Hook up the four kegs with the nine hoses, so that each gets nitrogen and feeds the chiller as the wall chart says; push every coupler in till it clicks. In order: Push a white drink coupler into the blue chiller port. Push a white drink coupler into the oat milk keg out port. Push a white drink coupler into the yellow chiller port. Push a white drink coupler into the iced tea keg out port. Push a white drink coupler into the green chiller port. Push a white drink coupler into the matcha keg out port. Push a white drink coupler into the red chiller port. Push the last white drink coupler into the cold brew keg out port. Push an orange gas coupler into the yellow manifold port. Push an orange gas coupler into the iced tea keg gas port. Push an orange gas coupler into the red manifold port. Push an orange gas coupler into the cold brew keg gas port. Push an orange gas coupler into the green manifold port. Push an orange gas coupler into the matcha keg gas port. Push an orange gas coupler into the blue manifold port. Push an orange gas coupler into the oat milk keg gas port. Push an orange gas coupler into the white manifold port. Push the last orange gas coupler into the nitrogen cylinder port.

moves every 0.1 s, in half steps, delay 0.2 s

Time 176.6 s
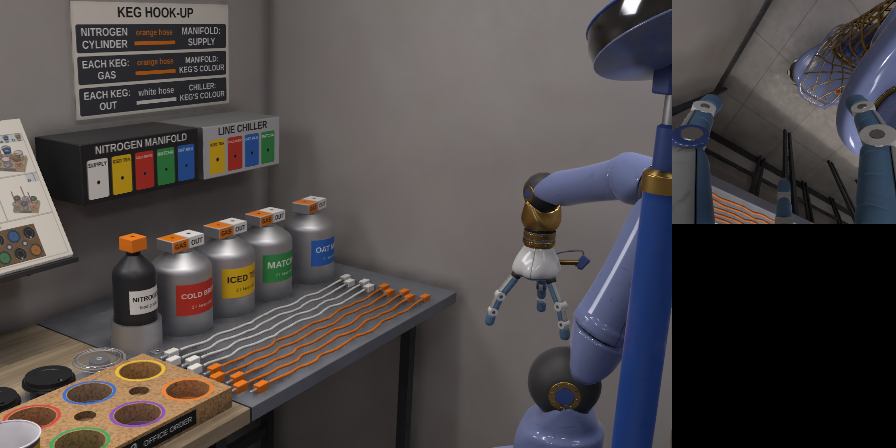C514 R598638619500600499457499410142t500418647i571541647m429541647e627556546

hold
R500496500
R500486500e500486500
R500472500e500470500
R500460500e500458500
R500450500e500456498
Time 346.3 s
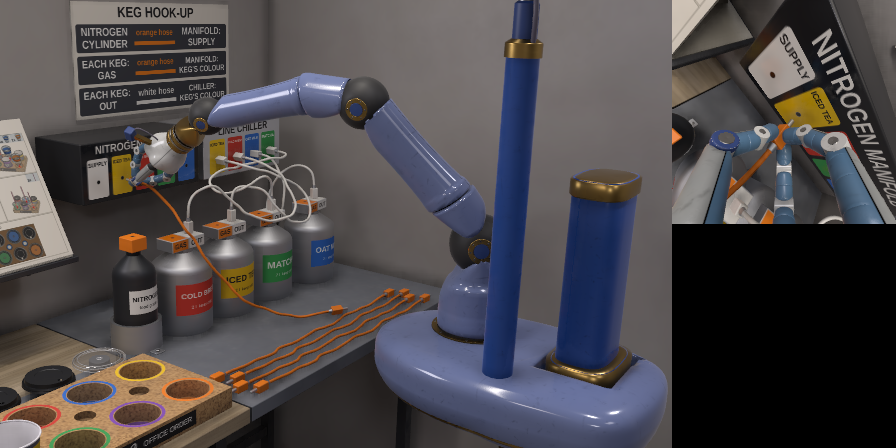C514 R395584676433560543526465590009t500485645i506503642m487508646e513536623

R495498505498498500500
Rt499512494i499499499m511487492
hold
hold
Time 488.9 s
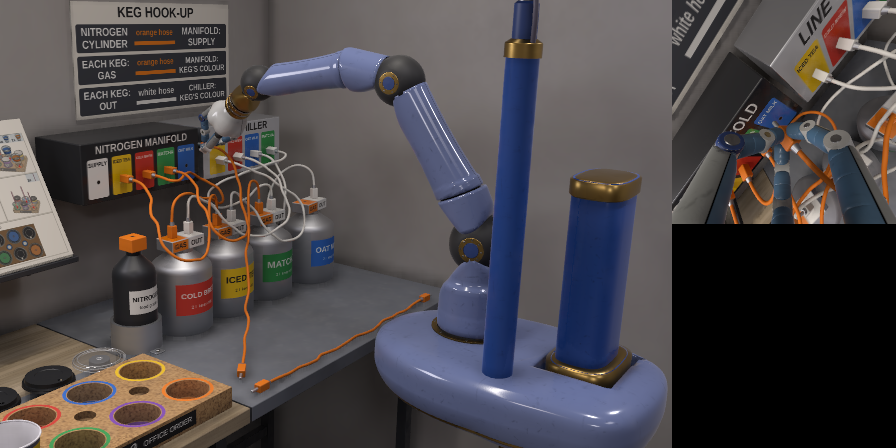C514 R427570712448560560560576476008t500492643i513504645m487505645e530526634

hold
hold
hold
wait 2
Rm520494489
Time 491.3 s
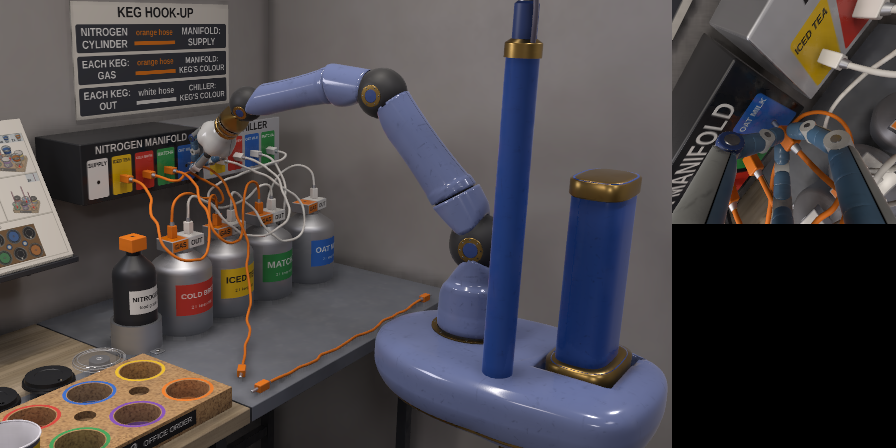C514 R420584717447562558559576474008t500492643i513505645m487505645e522533640

hold
hold
R500498500
hold
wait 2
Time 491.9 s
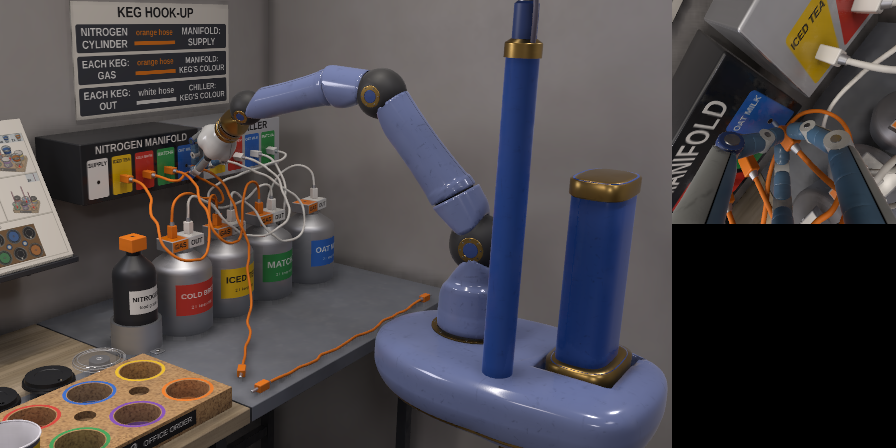C514 R420584717447562558559576474008t500492643i513505645m487505645e522533639

hold
Rm520495488
hold
hold
hold
Ri481494489m520495489
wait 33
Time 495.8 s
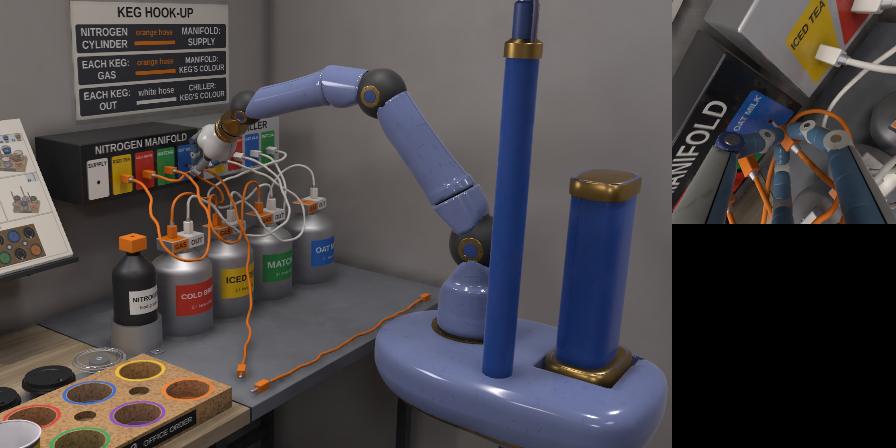C514 R420584717447562558559576474008t500492643i513505645m487505645e522533639

hold
hold
hold
hold
hold
hold
hold
hold
hold
hold
Ri480494488
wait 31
Rt500503498
hold
hold
hold
R498498500500498502500m520496489
R496498499501498504500
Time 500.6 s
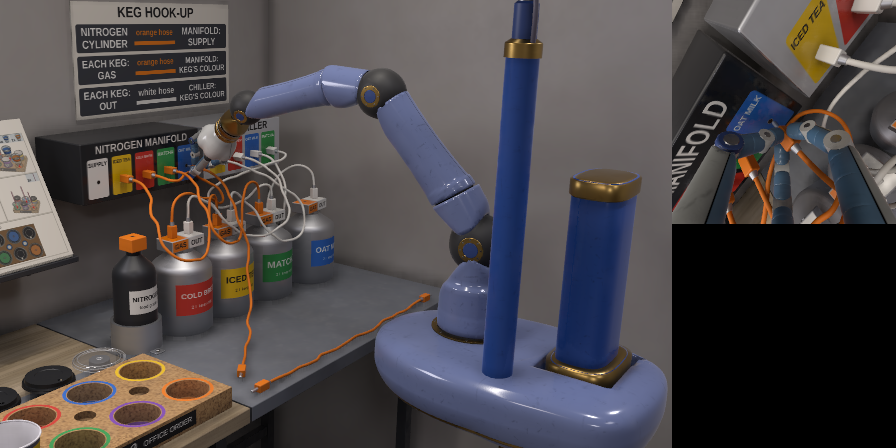C514 R420584717447562558559576474008t500492643i513505645m487505645e522533639

R496498499502498502500
R498498500
hold
Rt500507497i482492490m518492490
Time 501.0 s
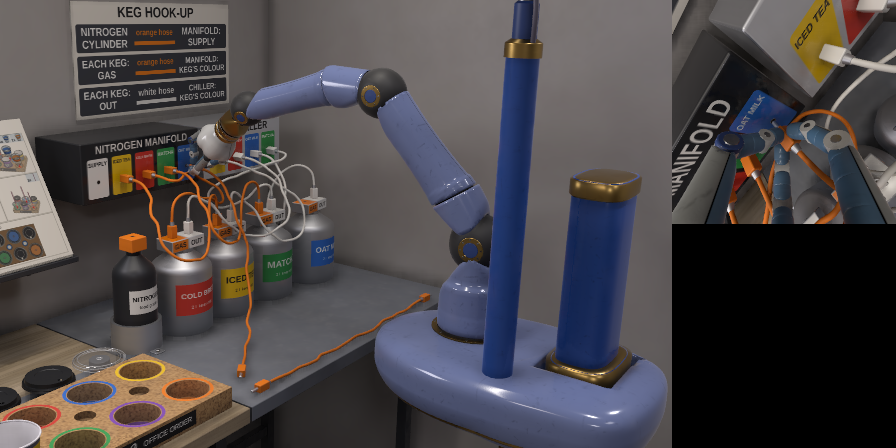C514 R419584717446560558559577475008t500492643i513505645m487505645e522532640

hold
hold
Rt500507496
Ri481492489m519493489
hold
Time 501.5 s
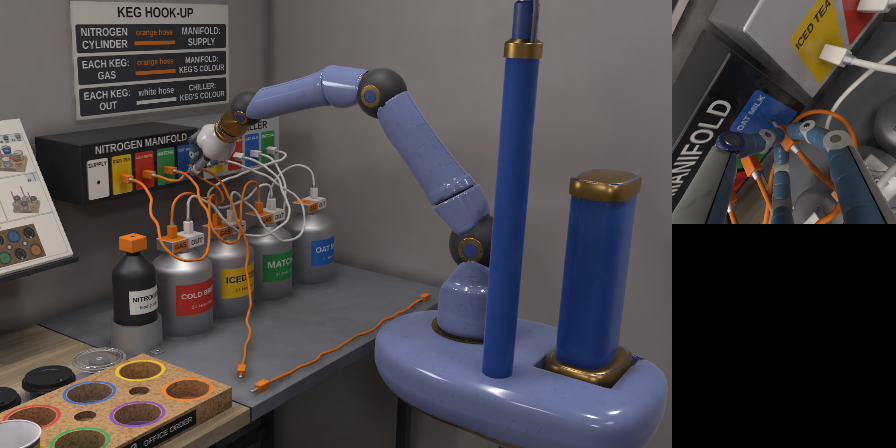C514 R419584717446560558559577475008t500492643i513505646m487504645e522532640

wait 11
R500498502
R497498504
R493500505
R491500507
hold
hold
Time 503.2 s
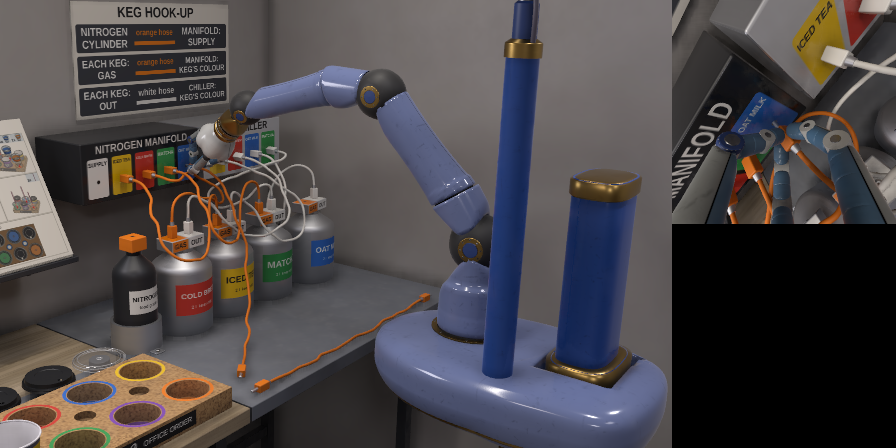C514 R418584718446561558559577475008t500492643i513505646m487504645e521534641

hold
R495500503502498502500t500514492i473487481m527487481
R493502507503498507500t500520486i466483472m534484472
R489504508505498507500i466483471m534483471
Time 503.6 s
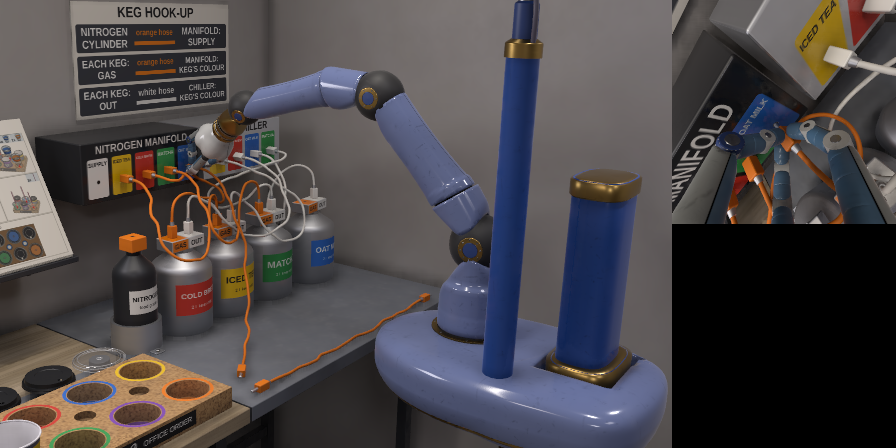C514 R418584718445560558559577475007t500493642i513505645m487505645e521534641

R486504512505500505500
R486504512503500505500
R484506514m534483472
R483506516502500502500
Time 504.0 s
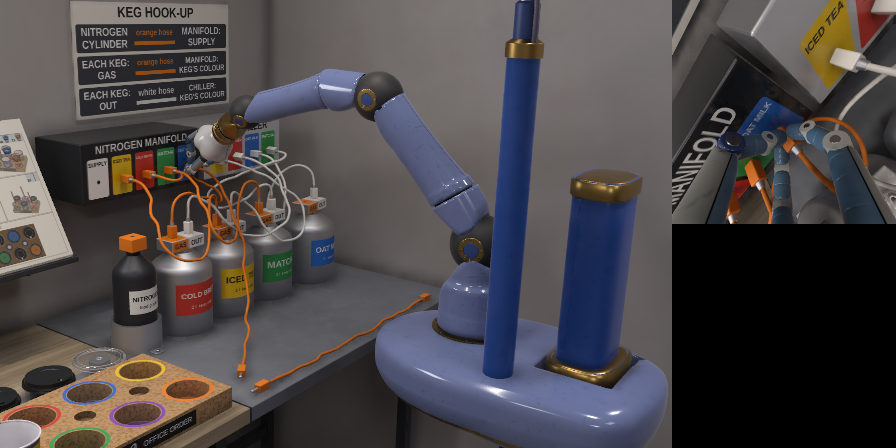C514 R416584719442556559555580478005t500495641i512505645m487505645e520534641

R481506515502500502500
R486506512502500502500
hold
hold
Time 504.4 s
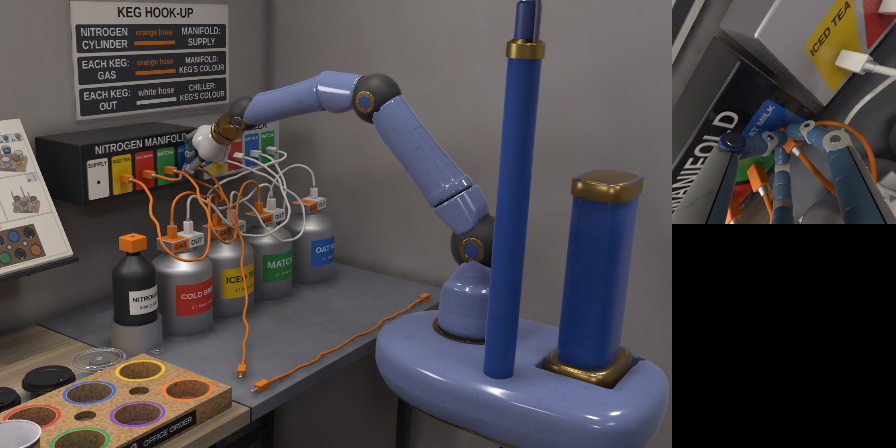C514 R415584720441555560554581479005t500496641i512505645m487505645e519535641

R493508507t500516489i467483472
R497508506t500509495i474488482m526487482
R497508504t500494502i492498495m509497495
R497506504t500484505i505506501m496505501
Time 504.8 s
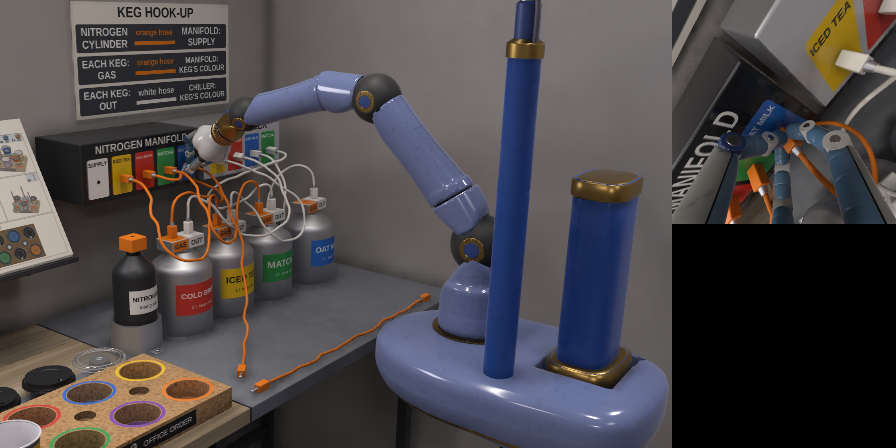C514 R415584720441554560554581479005t500495641i512504645m487505645e520535641

R500496498t500482505i507508501m494507501
R510482489t500484505i507509502m493508502
R522464477t500487505m494507502
R532452467t500494502i501501500m499501500
